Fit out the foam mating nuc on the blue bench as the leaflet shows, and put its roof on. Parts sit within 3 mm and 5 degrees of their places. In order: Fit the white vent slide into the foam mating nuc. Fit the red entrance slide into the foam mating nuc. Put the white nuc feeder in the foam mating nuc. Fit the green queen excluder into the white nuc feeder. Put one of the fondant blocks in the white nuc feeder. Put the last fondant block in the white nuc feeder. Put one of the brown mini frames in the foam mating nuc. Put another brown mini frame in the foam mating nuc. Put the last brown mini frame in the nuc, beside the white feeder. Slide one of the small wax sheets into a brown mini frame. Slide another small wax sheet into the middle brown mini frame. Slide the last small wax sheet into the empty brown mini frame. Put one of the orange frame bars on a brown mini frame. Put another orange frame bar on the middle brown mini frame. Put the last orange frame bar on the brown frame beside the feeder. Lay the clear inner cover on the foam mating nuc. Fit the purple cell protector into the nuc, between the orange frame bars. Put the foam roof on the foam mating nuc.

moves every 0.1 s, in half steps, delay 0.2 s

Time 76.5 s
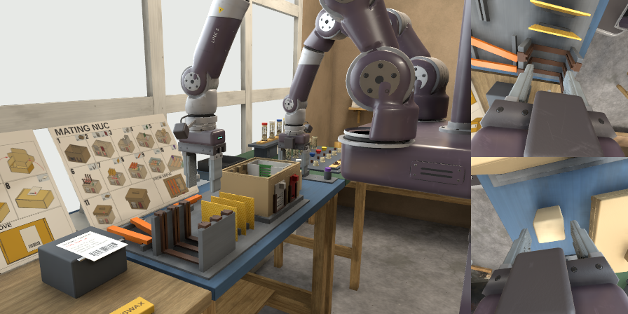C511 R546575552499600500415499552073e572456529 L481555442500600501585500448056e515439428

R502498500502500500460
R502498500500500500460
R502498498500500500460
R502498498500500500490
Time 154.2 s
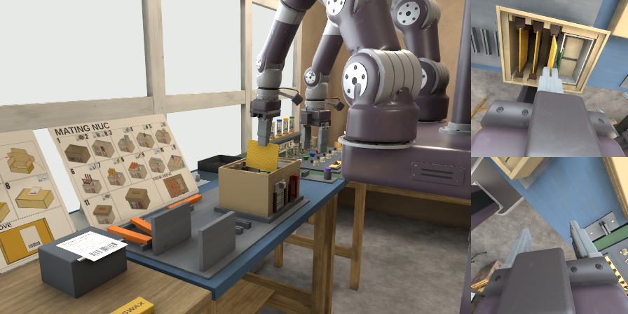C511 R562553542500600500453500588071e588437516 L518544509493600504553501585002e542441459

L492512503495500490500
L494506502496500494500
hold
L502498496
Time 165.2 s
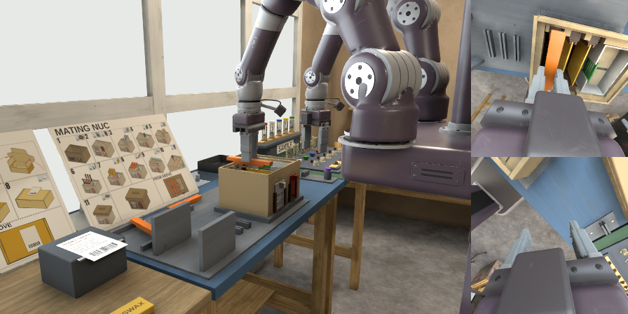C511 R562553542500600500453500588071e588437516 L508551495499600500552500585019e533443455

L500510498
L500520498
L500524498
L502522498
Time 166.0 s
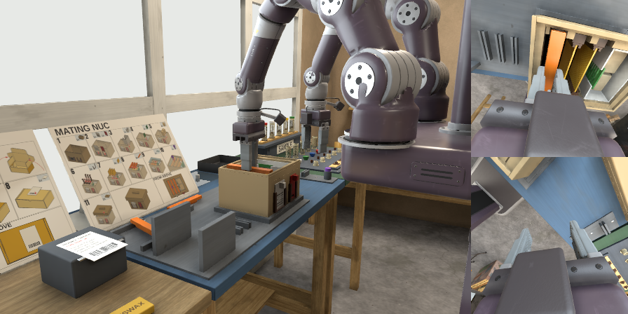C511 R562553542500600500453500588071e588437516 L508557494499600500552500585019e532446457

L500498498
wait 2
L502498498
L504498498
hold
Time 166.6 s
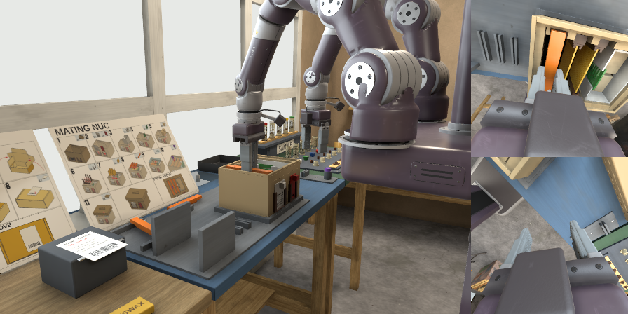C511 R562553541500600500453500588071e588437516 L508558494499600500552500585019e531447458

hold
hold
L500498498500500500510
L500498498500500500507
hold
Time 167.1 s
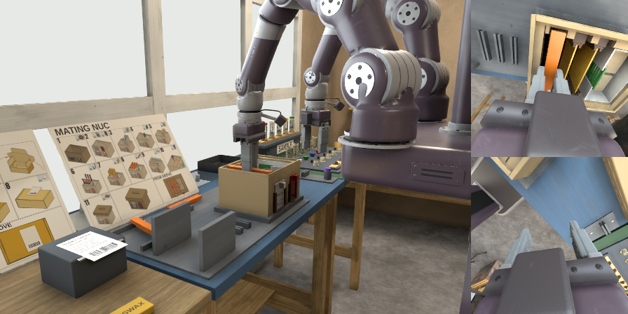C511 R562553542500600500453500588071e588437516 L508558494499600500552500585019e532447458

hold
L502486498
L502466498
L492454493
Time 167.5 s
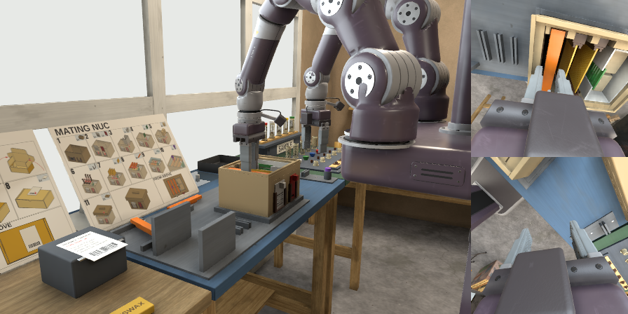C511 R562553542500600500453500588071e588437516 L508558494499600500552500585026e532447458

L479456485500502500500
L458476473500504498500
L436504462500506498500
L423522455500508500534
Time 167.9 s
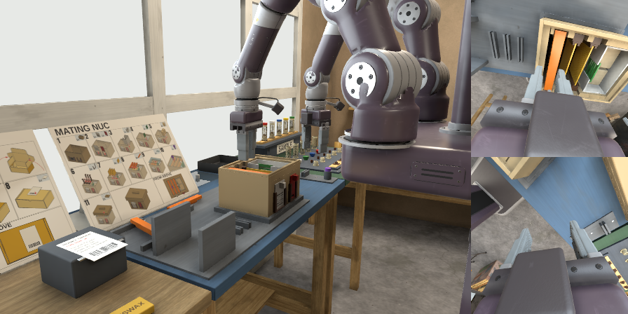C511 R562553541500600500453500588071e588437516 L503549491500600500554500584026e531442453

L417526452500510502500
L415528448500510502500
L415528448500508502500
L413530450500508502500
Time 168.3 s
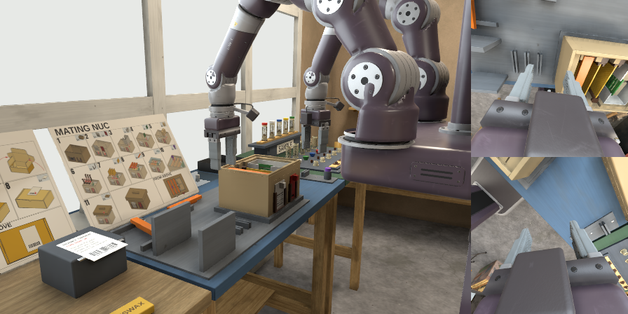C511 R562553542500600500453500588071e588437516 L486554482501600501559499580060e520447449

L413530450500508502500
L415528450500508502500
L415528450500510502500
L415528448500510502500
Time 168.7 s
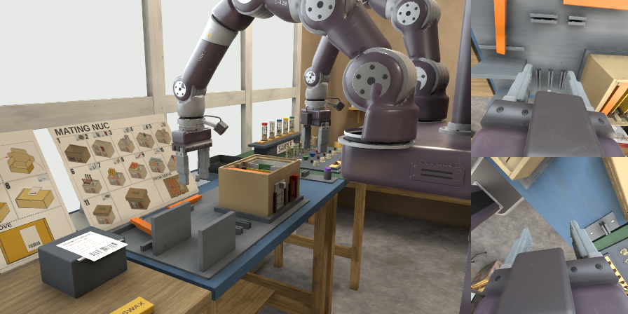C511 R562553541500600500453500588071e588437516 L467561471501600501564499577060e508455444

L415528448500508504500
L423526455500508504500
L438522464500506502500
L460514475500504502500
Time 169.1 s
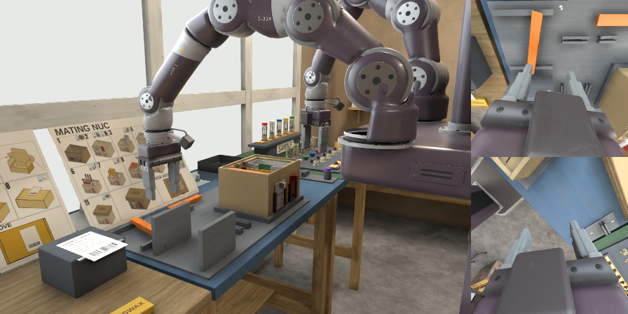C511 R562553541500600500453500588071e588436516 L451566461501600501569499573060e500463440

L483504489
L496498498
hold
hold
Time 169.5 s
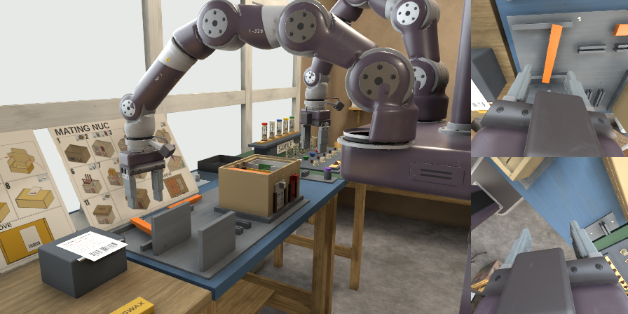C511 R562553541500600500453500588071e588436516 L444569457501600501570499571060e494469437

hold
hold
L502498500
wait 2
L502498500
hold
L502502500500500500478
L502516500
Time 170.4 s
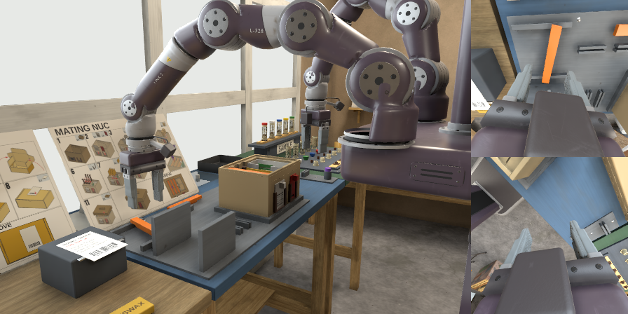C511 R562553541500600500453500588071e588436516 L444569457500600500570500571060e494469437

L502532502
L500540502500500502500
L500542502
L502540500
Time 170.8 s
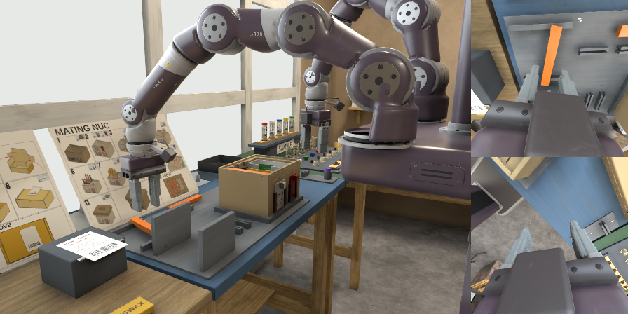C511 R562553541500600500453500588071e588436516 L444574458500600500570500571038e493474438

L502536498
L502528498
L502522500
L502512500
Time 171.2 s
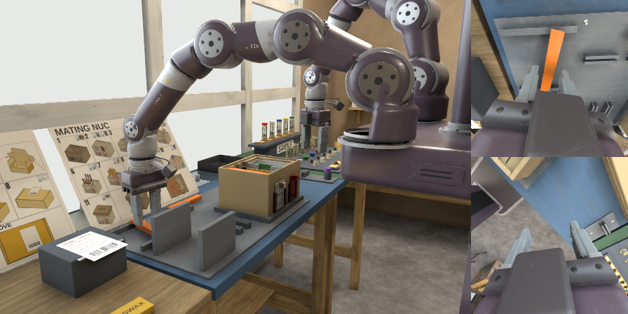C511 R562553541500600500453500588071e588436516 L444583458500600500571500571038e492480438

hold
hold
L502498498500500500462
hold
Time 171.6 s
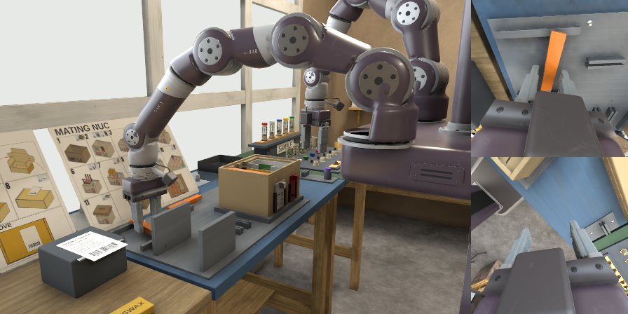C511 R562553541500600500453500588071e588436516 L444585458500600500571500571038e492482438

hold
hold
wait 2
L502474500
L502446500
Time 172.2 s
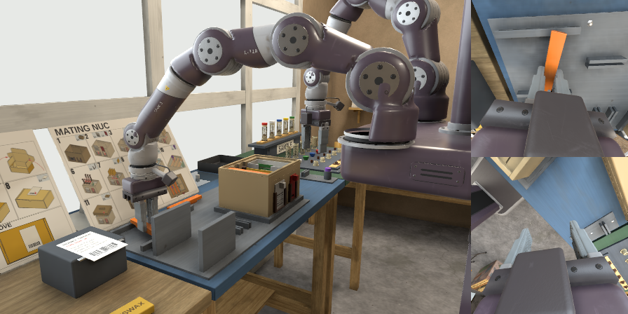C511 R562553541500600500453500588071e588436516 L444585458500600500571500571019e492482438

L510420505
L523408512
L544412527498498500500
L565428540498494498500
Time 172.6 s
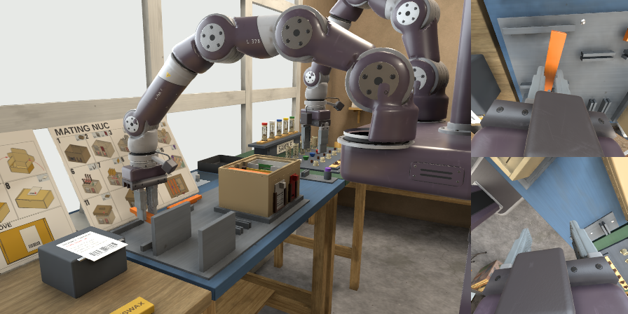C511 R561553541500600500453500588071e588436516 L444576458499600501570500571019e494473438

L583448552500492498500
L593466556500490498500
L594474558500490498500
L594476558500492496500
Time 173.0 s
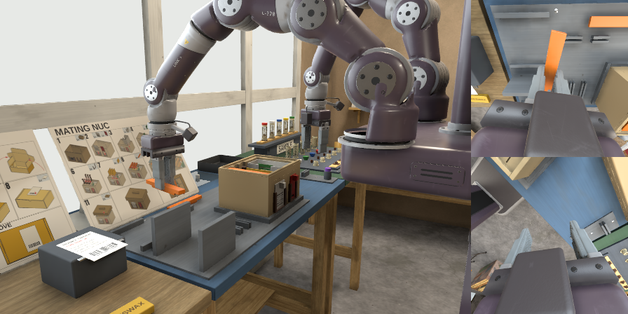C511 R562553541500600500453500588071e588437516 L459559468498600500567501574019e507455443

L594476558500492498500
L595476556500490498500
L595476556500490498500
L596476558500492498500
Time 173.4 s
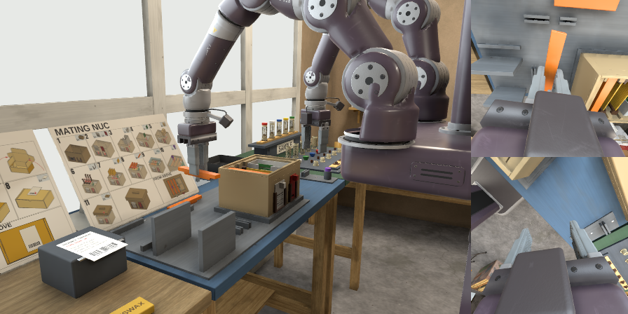C511 R562553541500600500453500588071e588437516 L479555481499600499562501579019e519448449

L594478558502492498500
L595478556502492496500
L587482552500492496500
L573488545500492498500
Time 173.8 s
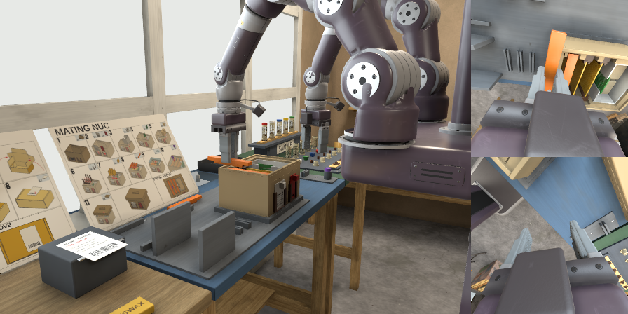C511 R562553541500600500453500588071e588437516 L496550492498600500557501582019e528445453

L550510529
L525530514
L510524505
hold
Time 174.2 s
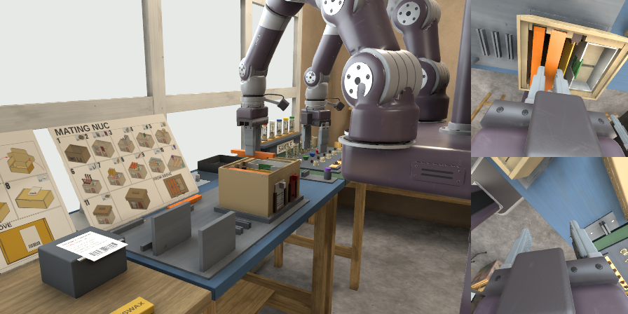C511 R562553542500600500453500588071e588437516 L511549502499600499553501585019e535444458

hold
hold
hold
hold
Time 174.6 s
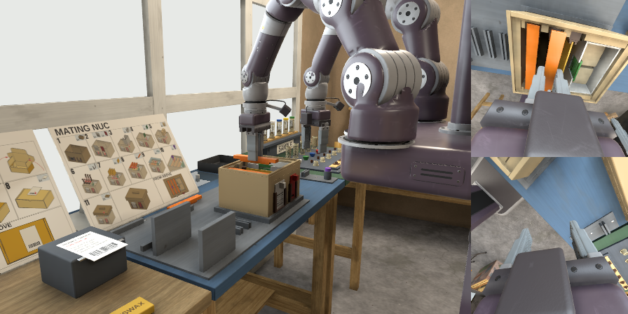C511 R562553541500600500453500588071e588437516 L512552502500600500553500585019e535446460

L500500496
hold
L500498496
hold
hold
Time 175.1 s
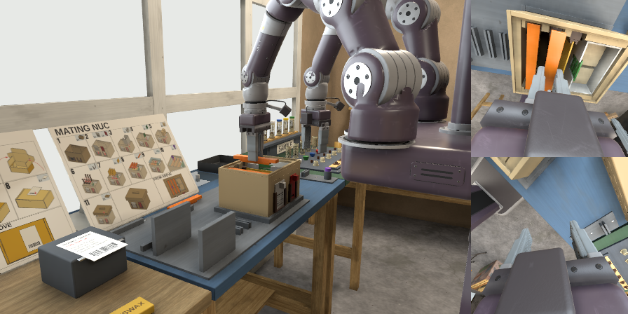C511 R562553542500600500453500588071e588437516 L512552502500600500553500585019e535446460

L500510498
L500522498500498500500
L500524498
L500520498
L500516498
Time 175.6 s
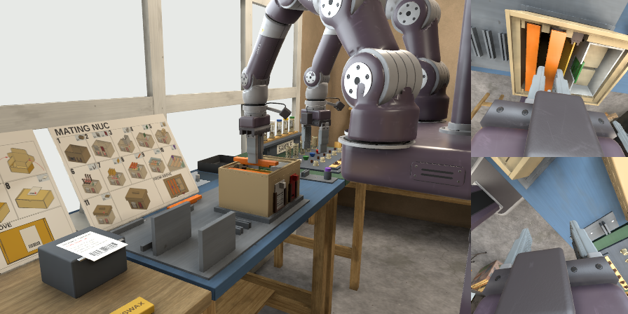C511 R562553541500600500453500588071e588437516 L512555502500600500552500585019e535447461

L500514496
L502512496
L502510498
L500506498
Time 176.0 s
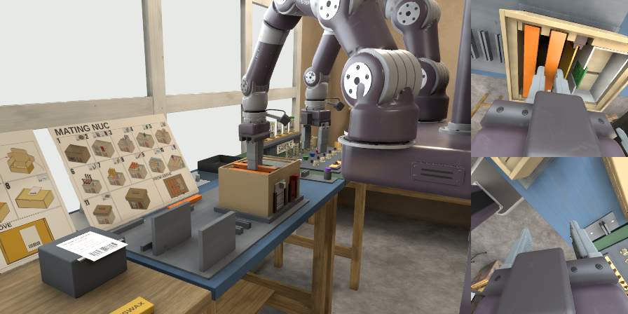C511 R562553542500600500453500588071e588437516 L512559502500600500552500585019e534450462

hold
hold
L502498498500500500510
L502498498500500500507
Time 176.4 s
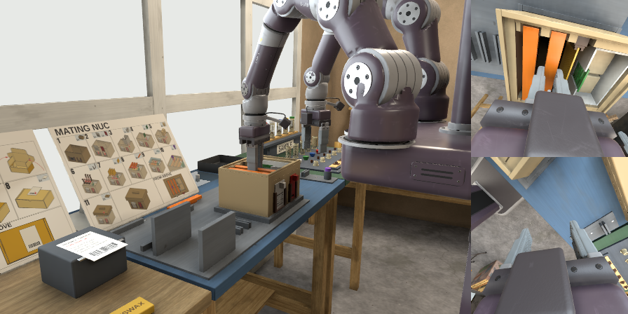C511 R562553542500600500453500588071e588437516 L512561502500600500552500585019e534451463

hold
hold
R500500500500502500490 L500496498
R495504514500512500500 L500486498
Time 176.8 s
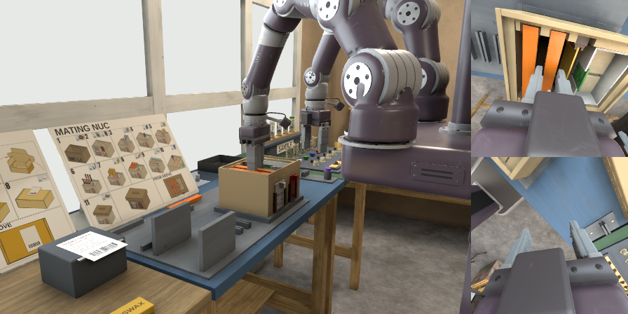C511 R562553542500600500453500588071e588437516 L512561502500600500552500585026e534451463

R488506529500524500500 L500476500500502500500
R483510541500532500500 L500480504500510500500
R481512545502534500500 L498488506500520500500
R481512545502536500500 L497490508500528500500
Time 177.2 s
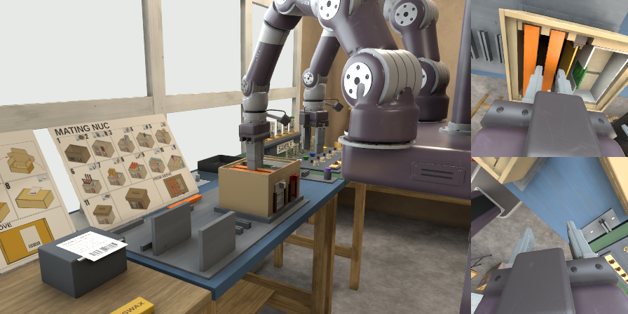C511 R560555546500600500464500593061e586439520 L512557502500600500553500585026e534449462

R481512545502536500500 L497490510500534500534
R481512545502536500500 L499492512500536500500
R481512547502536502500 L499492512500536500500
R481512545502536502500 L497492512500536500500
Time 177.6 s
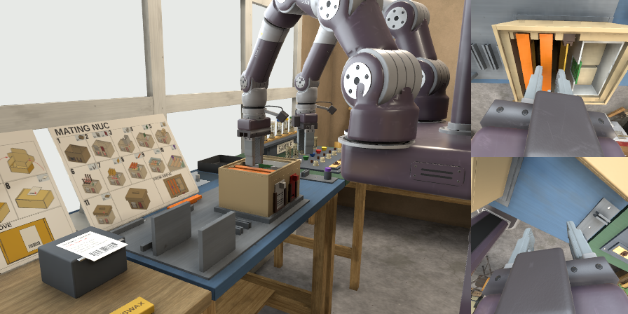C511 R555558556500600500490500600061e582445526 L511556505500600500571500571049e534449462

R479510545502538500500 L497492514500536500500
R481512545500536500500 L497492512502536500500
R481512547500536500500 L497492512502536500500
R481512545502536500500 L497490512500536500500
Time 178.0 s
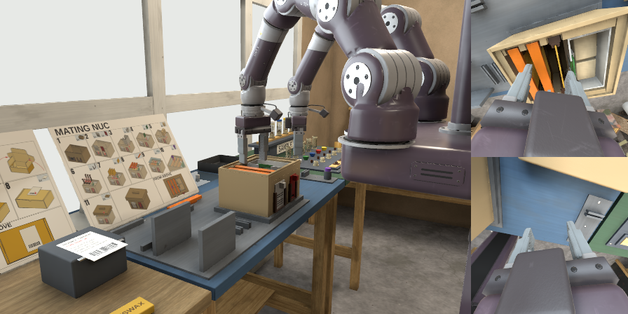C511 R552560565500600500515500599061e580450531 L511554508500600499586500552060e534450463

R481512545502536500500 L497492512500536500500
R481512545502536500500 L497492512502536500500
R481510545502536502500 L497492512500536500500
R481510545502536502500 L497492512500536500500
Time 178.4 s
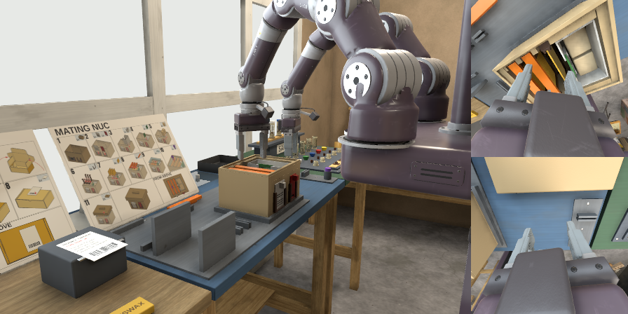C511 R547564576500600499541500591061e578457537 L510553511500600500596500526060e534450464

R481512545502536500500 L497492512502536500500
R479512545502536500500 L497492512500536500500
R479512545502536500500 L497490512500536502500
R481512543502534500500 L497490512502534500500
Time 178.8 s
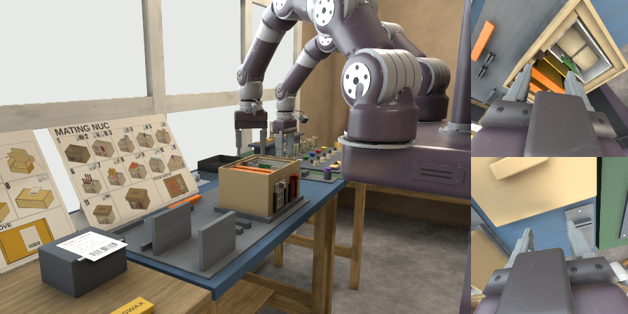C511 R542567588500600500567500574061e575468544 L509551514500600500600500495060e534452466

R486510537502530502500 L497492510502534500500
R493504520502518502500 L497492512500536500500
R498498504 L497492512500536500500
L497492510500536500500
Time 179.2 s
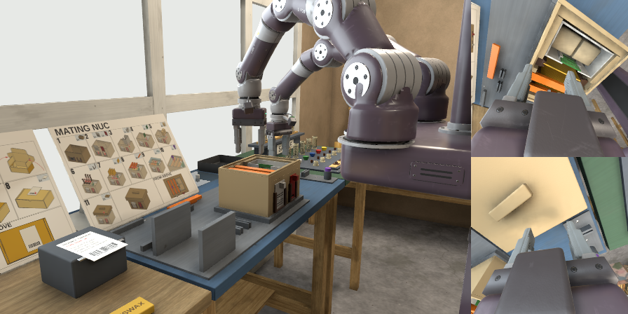C511 R539570596500600500582500557061e574476547 L508550517500600500596500472060e534452467

L497494508500536500500
L497498508502536500500
L497500508502536500500
L500502504500536500500
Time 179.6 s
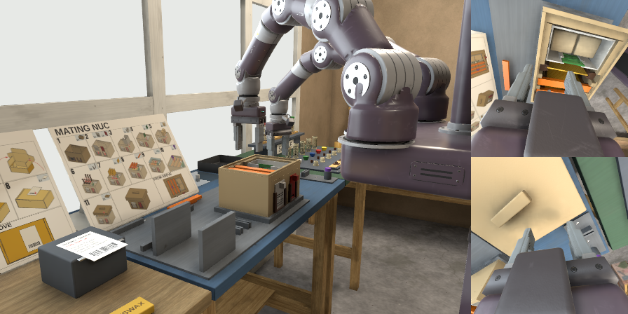C511 R538570597500600500583500555061e574477548 L508549521500600500583500444060e533454468

L500506502500534500500
L500510500502534500500
L500510498502532500500
L500506498500520502500
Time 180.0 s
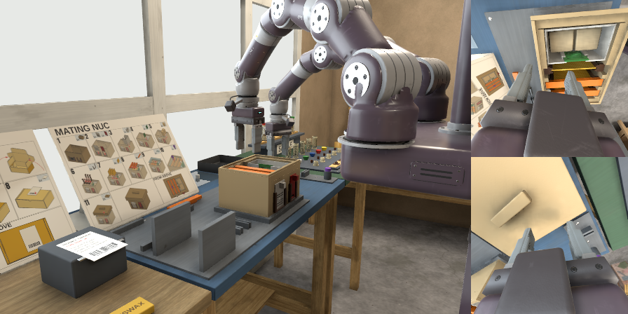C511 R538570597500600500583500555061e574477548 L507550522500600499567499426060e533456469

hold
hold
hold
hold
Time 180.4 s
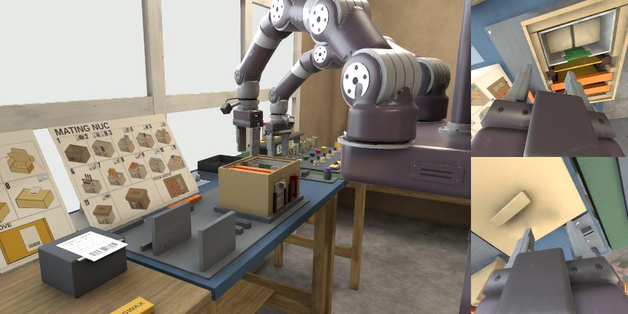C511 R538570597500600500583500555061e574477548 L507551522500600499555500416060e533457470

L500498496
R498496496
L500498496
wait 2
B502499504
B508494515
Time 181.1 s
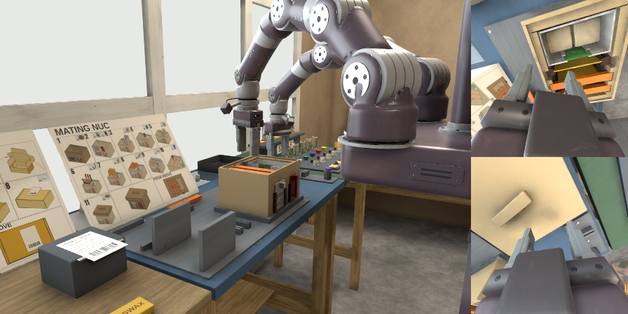C511 R538569597500600500583500555061e574477547 L507551522499600500555500416060e533457470

B516488530
B525483545
L498502504500500498500 B532479556
B536476564
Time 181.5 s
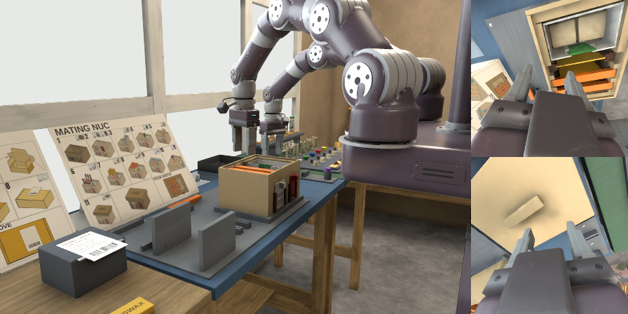C511 R530569597499600501581500559061e567477550 L503551521499600500559500419060e530457471

B538475569
R502496494 B538475570
B536477565
B531479556
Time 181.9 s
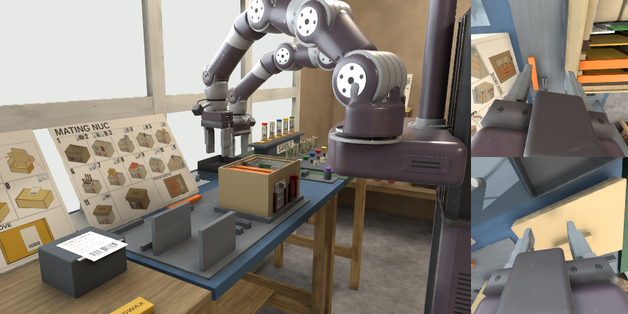C511 R489570598500600500566500575061e532477560 L479552518500600500575500433060e515457474

B524483544
B517489531
B508495515
hold
